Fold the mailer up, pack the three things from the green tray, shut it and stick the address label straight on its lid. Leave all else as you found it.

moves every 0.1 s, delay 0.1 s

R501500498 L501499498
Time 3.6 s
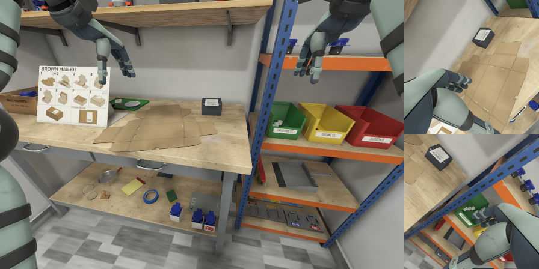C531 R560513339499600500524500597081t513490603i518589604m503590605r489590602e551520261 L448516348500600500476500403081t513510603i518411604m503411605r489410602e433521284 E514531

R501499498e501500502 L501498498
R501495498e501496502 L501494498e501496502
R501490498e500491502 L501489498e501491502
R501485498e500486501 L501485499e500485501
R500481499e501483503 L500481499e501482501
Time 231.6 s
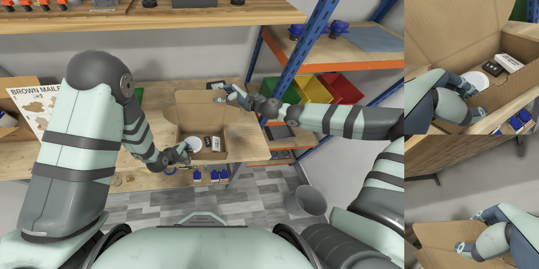C557 R515595360405531502498486599019t513522605i518554605m503554605r490553603e604555289 L487648322547588501502500400016t513476605i517448605m503447605r489447602e459538301 E500556

Rt500505500i500494500m500495500r500494500 Lt500495500i500506500m500505500r500506500
Rt500505500i500494500m500494500r500494499 Lt500495500i500506500m500505500r500506500
Rt500506500i500494500m500494500r500495499 Lt500495500i500506500m500505500r500505500
Rt500506500i500494500m500494500 Lt500495500m500505500
Rt500506499 Lt500498499m500500499
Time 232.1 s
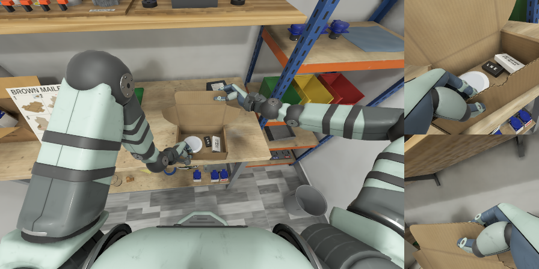C557 R515595360405531502498486599004t513530605i518546606m503546606r490544602e604555289 L487648322547588501502500400002t513469605i518455606m503455605r489456603e459538301 E500556

Rt500506498i499495498m500498499r500498500 Lt501487495i499508497m500502498r501504498
R499499499t501518493i499490496m500496497r500496500 Lt503476488i499514493m500505496r501505498
Rt503528485i498484492m501493495r500496500 L500500499t504470484i498518491m501508496r501506497
Rt504531483i498484492m501493496r501496498
Rt504532483i498482491m501492496r501495498
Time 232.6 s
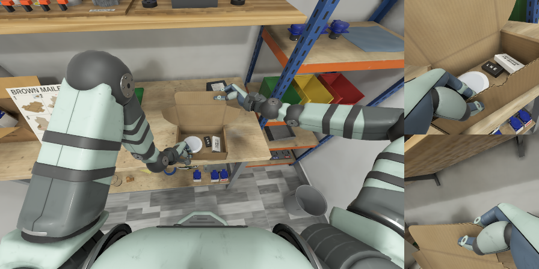C557 R515595360405531502498486599000t513532605i518542606m503542605r489541603e604555289 L487648322547588501501500400000t512467604i515457605m503456604r489457603e459538301 E500556

R500499499i497481491r501494497
Rt503530484r501495497
Rr502495497
R499499497501500500500 L499499500
R499499496503500500500 Le495500501
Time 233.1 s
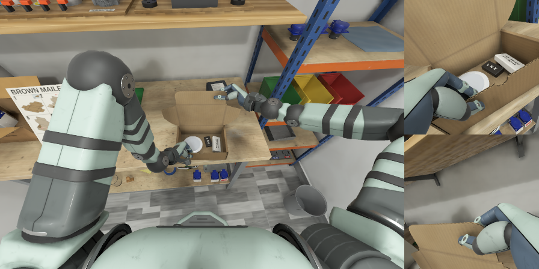C557 R515595361405531502498486599000t514533604i518543606m506542605r489540602e604555289 L487648322547588501501500400000t513467604i518457605m504457604r489457602e459538301 E500556

R500499493509500500500 L500499499e489500502
R499500490516500501500m498492496r500496498 Le489500502
R499501488520500501500
R499502486522500501500
R499504486523500501500i498480490m501494497
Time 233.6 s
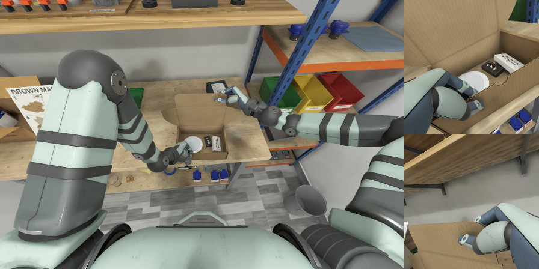C557 R515596357405529509498465594000t514533604i518543606m503541605r490539601e606561289 L487648322547588501501500400000t513467604i518457605m504457604r489457602e456538301 E500556

R499506487523500500500
R499508489523500500500
R499510490524500500500i498477489
R499513490523500500500
R498515492523500500500t499528485i498476488e488534508
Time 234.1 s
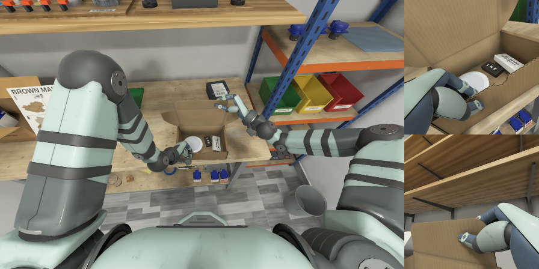C557 R516598351404521521499427569000t516535604i518546606m504541605r490537600e604573293 L487648322547588501502500400000t513467604i518457606m504457604r489457602e456539302 E500556

R498517494523500500500e489538505
R498519495523501500500e489539502
R498521498522501500500t499526485i498477489m500492495e486541501
R498522500522500500500e483541500
R498522501522500500500e480542498
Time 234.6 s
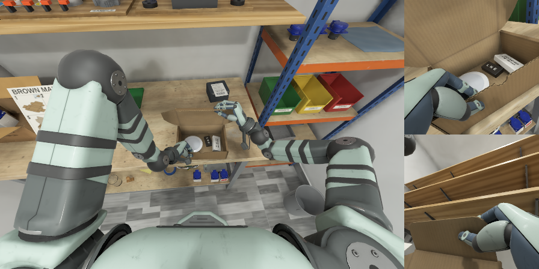C556 R516603348404508528501404529000t517537603i518547607m504544606r489540602e598591295 L487648323547588501501501400000t513467604i518457606m504457604r489457602e456538302 E500556

R498521502522500500500e477542496
R498520503521499500500e471543496
R498519504520499500500t502526485i498478490m502487493r503490496e464542495
R498516503515500499500e466535495
R498513502509500499500e472525494 Lm499506497r501506497
